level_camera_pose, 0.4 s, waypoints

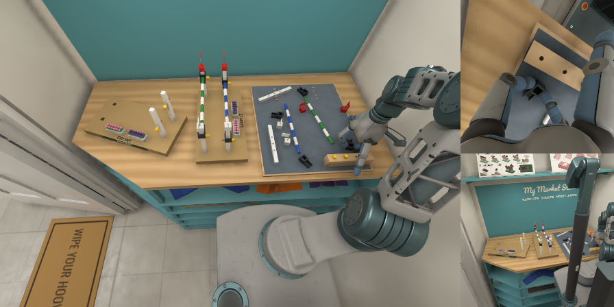R 454 644 410, 0 100 0, -98 0 21, 20, tips 0 -19 157, 123 0 139, 0 21 157, -122 0 140. Base. Camera 674, 0 87 50, 100 0 0
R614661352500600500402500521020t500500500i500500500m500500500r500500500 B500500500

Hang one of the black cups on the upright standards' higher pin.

R614660352500600500402500521005t500504499i490500509m500494498r511500509
